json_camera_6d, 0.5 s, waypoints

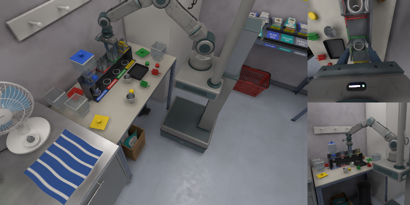R -295 -357 1194, -1 59 80, -89 -38 27, 58. Base. Camera 940, 0 -60 -80
{"arm": {"position": [-0.295, -0.357, 1.194], "rotation": [-0.461, 0.711, -0.532, -0.887, -0.377, 0.265], "gripper": 0.058}, "base": [0.000, 0.000, 0.000]}

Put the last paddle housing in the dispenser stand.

{"arm": {"position": [-0.295, -0.357, 1.194], "rotation": [-0.461, 0.710, -0.532, -0.887, -0.378, 0.265], "gripper": 0.073}, "base": [0.000, 0.000, 0.000]}
